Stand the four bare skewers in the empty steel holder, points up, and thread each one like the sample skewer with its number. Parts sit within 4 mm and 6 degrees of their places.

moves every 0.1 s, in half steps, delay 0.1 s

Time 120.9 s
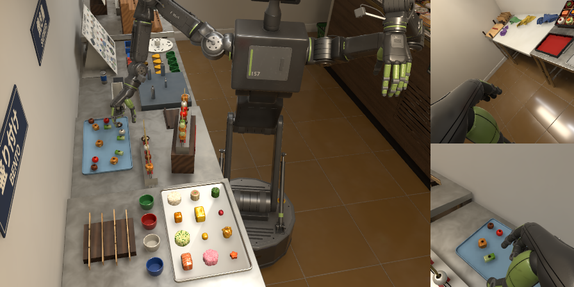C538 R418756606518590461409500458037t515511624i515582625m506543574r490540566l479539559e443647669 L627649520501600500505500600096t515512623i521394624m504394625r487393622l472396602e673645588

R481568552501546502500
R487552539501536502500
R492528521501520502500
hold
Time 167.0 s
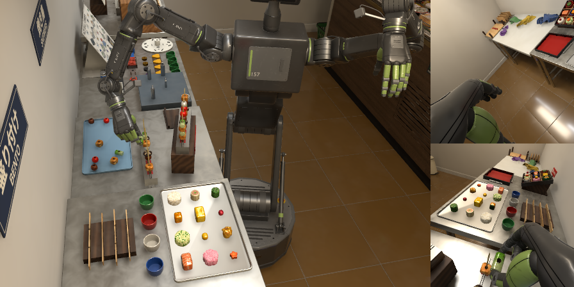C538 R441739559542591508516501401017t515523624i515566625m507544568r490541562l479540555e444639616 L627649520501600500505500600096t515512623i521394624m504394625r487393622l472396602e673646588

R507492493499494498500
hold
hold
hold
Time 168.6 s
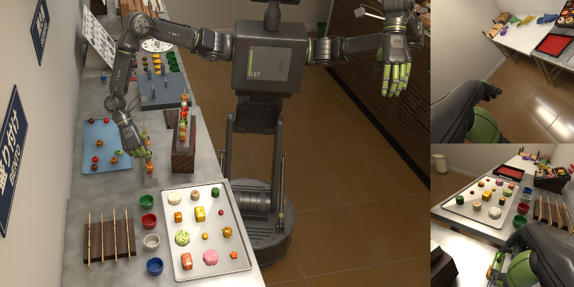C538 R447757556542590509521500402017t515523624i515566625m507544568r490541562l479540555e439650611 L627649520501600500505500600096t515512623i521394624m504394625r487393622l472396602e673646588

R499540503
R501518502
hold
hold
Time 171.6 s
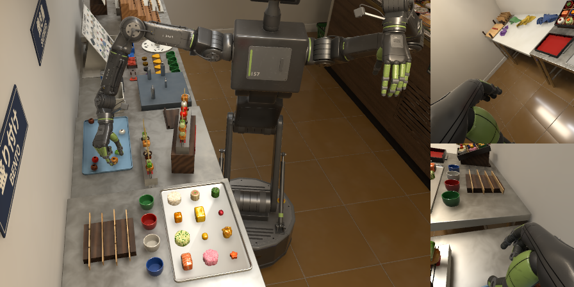C538 R414766563538591481455500411034t515513624i515580626m506543574r490540566l478539560e431661626 L627649520501600500505500600096t515512623i521394624m504394625r487393622l472396602e673646588

R438514530498556501500e491520541
R443514527498550501500e493522540
R451514524501544502500e495518529
R456510521500540500500e497510507
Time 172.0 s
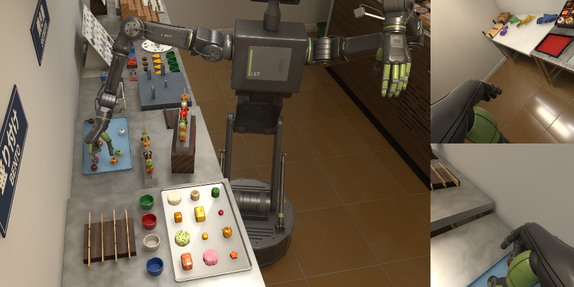C538 R401770568528590468425500434034t515513624i515580626m506543574r490540566l478539560e429665635 L627649520501600500505500600096t515512623i521394624m504394625r487393622l472396602e673646588

R460508519500538500500
R466506514501530502500
R484500508501516502500
hold
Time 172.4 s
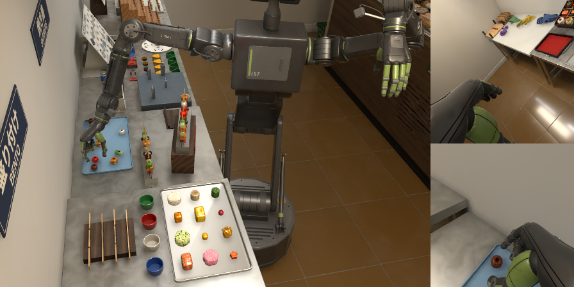C538 R393772571520591463411501454034t515513624i515580626m506543574r490540566l478539560e429666634 L627649520501600500505500600096t515512623i521394624m504394625r487393622l472396602e673646588

hold
R501496502
R499502498t501505500i500495500
R496514493
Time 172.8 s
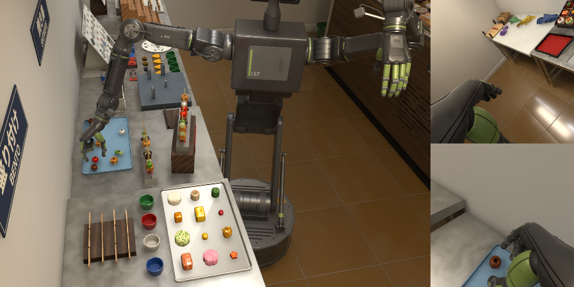C538 R392772571519591463411500454033t515514624i515580626m506543574r490540566l478539560e429666633 L627649520501600500505500600096t515512623i521394624m504394625r487393622l472396602e673646588

R495528489t500505500i500495500
R495534489t500504500i500495500
R497534495t500504500i500495500
R500526500t500504500i500495500
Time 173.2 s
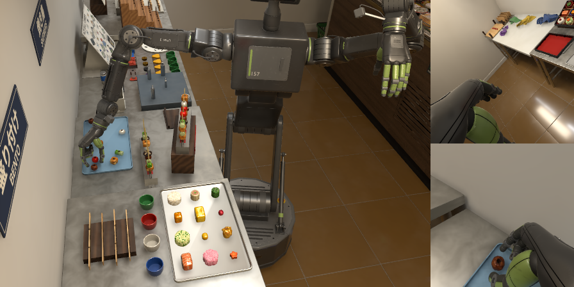C538 R391779569520591463411501454023t515520624i515572626m506543574r490540566l478539560e428675635 L627649520501600500505500600096t515512623i521394624m504394625r487393622l472396602e673646588

R501516502t500504500i500494500
Rt500504500i500494500
Rt500504500i500494500
Rt500504500i500494500
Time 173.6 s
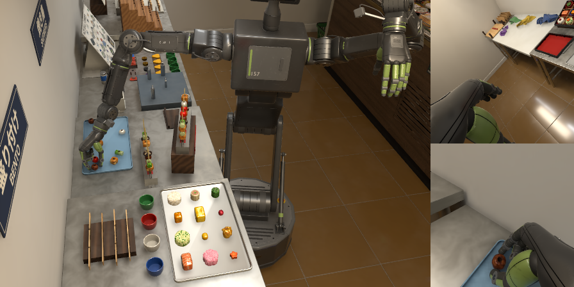C538 R391782569520591463411501454015t515524624i515566626m506543574r490540566l478539560e428678636 L627649520501600500505500600096t515512623i521394624m504394625r487393622l472396602e673646588

Rt499504500i500494500
Rt500502500i500496499
R502496503t500504499i501495498m500500498r500500498l501500498
Rt500507498i501494498m500500497r500500497
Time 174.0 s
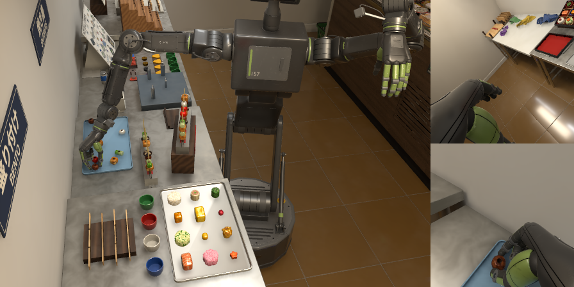C538 R391782569520591463411500454013t515526625i515563626m506543574r490540566l478539560e428678636 L627649520501600500505500600096t515512623i521394624m504394625r487393622l472396602e673646588

R501494502i501494499m500500497l501500497
R501490502m500500497r500500497
R503480501
R507460503498498501500t501505499m500500498r499501498l500501498
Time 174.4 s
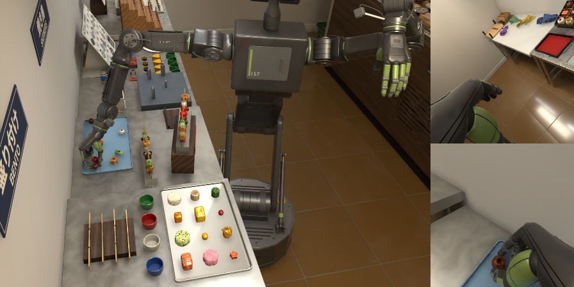C538 R391781569520591463411501454011t515527624i516562626m507544570r491540562l479539557e428677636 L627649520501600500505500600096t515512623i521394624m504394625r487393622l472396602e673646588

R515440512498492501500
R534430528500482500500
R552430548500472500500
R564436559500464500500
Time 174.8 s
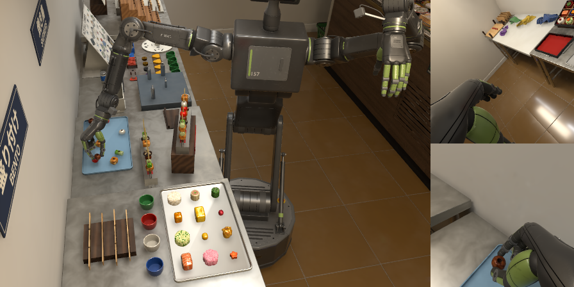C538 R396769573522591464415500447010t515527624i516562626m507544569r490541561l479540555e429665635 L627649520501600500505500600096t515512623i521394624m504394625r487393622l472396602e673646588

R570440562502462499500
R575440561501460497500
R575440561501460497500
R573440562502458499500
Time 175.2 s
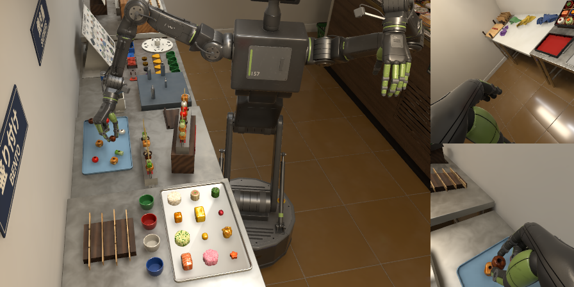C538 R410756586531591472433500426010t515527624i516562626m507544569r490541561l479540555e435648637 L627649520501600500505500600096t515512623i521394624m504394625r487393622l472396602e673645588

R572440561502458499500
R572440561499460498500
R567444557499462498500
R556452547502468499500
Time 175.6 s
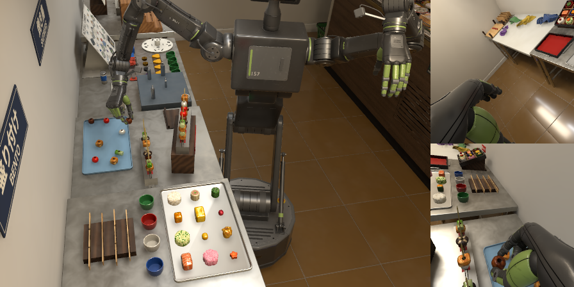C538 R425743599538591481456500410010t515527624i516561626m507544569r490541561l479540555e443634636 L627649520501600500505500600096t515512623i521394624m504394625r487393622l472396602e673645588

R539466535502476499500e524474485
R521484518
hold
hold
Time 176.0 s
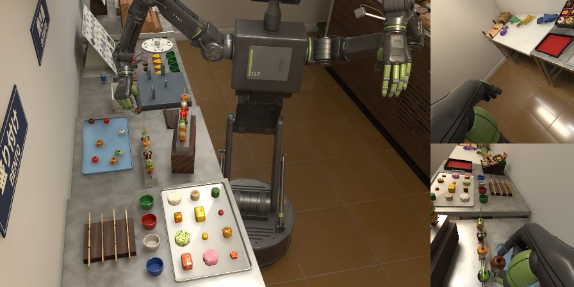C538 R432738605540591487469500405010t515527624i516561626m507544569r490541561l479540555e448628634 L628649520501600500505500600096t515512623i521394624m504394625r487393622l472396602e673646588

hold
hold
R521502489
R538506478
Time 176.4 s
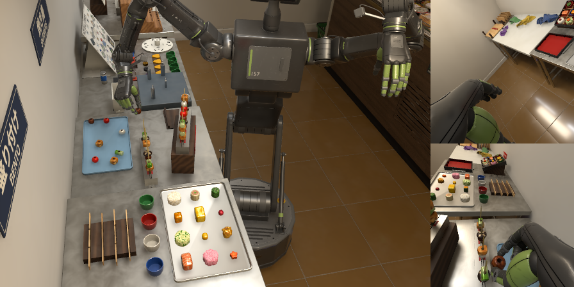C538 R432738605540591487469500405010t515527624i516561626m507544569r490541561l479540555e448628634 L627649520501600500505500600096t515512623i521394624m504394625r487393622l472396602e673646588

R530510483
R511514495
R502522499
R500530500
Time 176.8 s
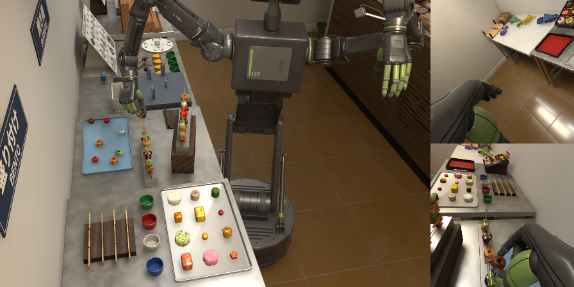C538 R437741602540591487469501405010t515527624i516561626m507544569r490541561l479540555e448629635 L628649520500600500505500600096t515512623i521394624m504394625r487393622l472396602e673646588

R499542503
R499550503
R502560503
R503566501
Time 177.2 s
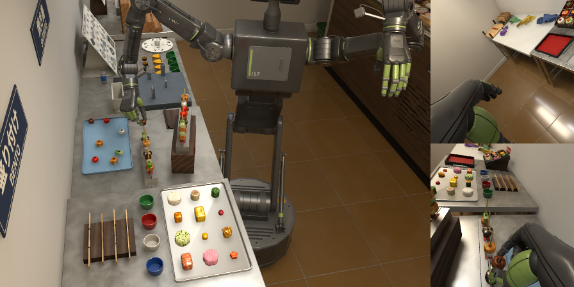C538 R437751602541591487469501405010t515527624i516561626m507544569r490541561l479540555e442636637 L627649520501600500505500600096t515512623i521394624m504394625r487393622l472396602e673646588

R501554502
R501534502
R502514503
hold
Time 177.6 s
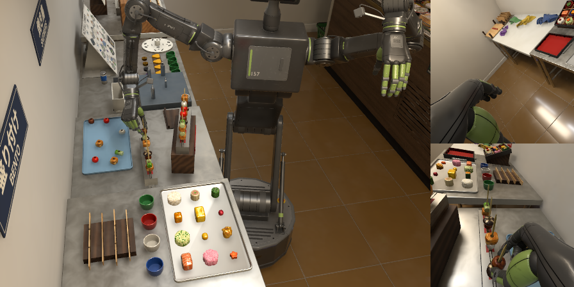C538 R437761602541590487469501405010t515527624i516561626m507544569r490541561l479540555e436646639 L627649520501600500505500600096t515512623i521394624m504394625r487393622l472396602e673646588

hold
hold
R500498500t501504500i500496499
R500500500t500501500i500499500
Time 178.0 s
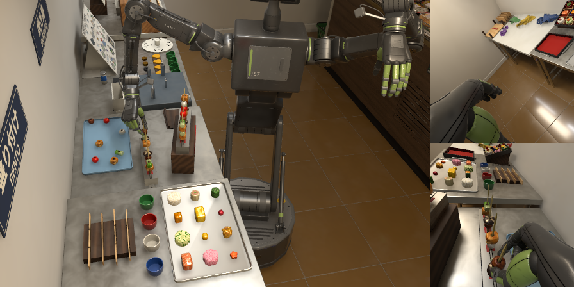C538 R437761602540591487469501405010t515527624i516561626m507544569r490541561l479540555e436646639 L627649520501600500505500600096t515512623i521394624m504394625r487393622l472396602e673646588

Rt500499500i500501500
R498494504t500497500i500503500
R479482511t500495500i500505500
R455474519500504500500t500485499i500517499m500500502r500500502l500500502
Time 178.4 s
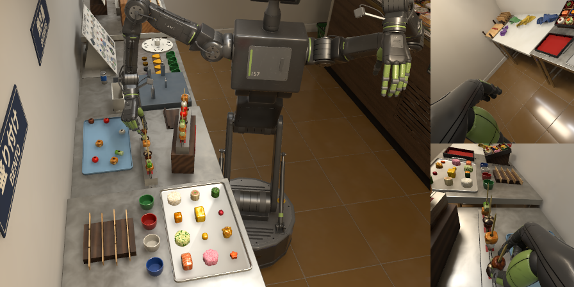C538 R436761602540591487469500405014t515525624i516564626m507544569r490541561l479540555e436646639 L627649520501600500505500600096t515512623i521394624m504394625r487393622l472396602e673646588

R438478533500516500500t500490500l500499502
R426488545498532501500t500495500i500510500m500500502r500500502l500499503e498504501
R426502555498546501500i500502500m500500504r500500502
R431512559500554500500r500500502
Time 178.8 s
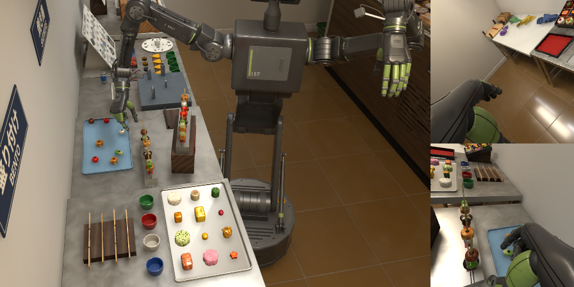C538 R422758609537591481454500411032t515514624i515580626m507544571r490541563l478539558e436645638 L627649520501600500505500600096t515512623i521394624m504394625r487393622l472396602e673646588

R437518557500558500500l501500501
R437518557500558500500r500499501
R437518557500558500500r500499501
R437518557501558502500l500500501
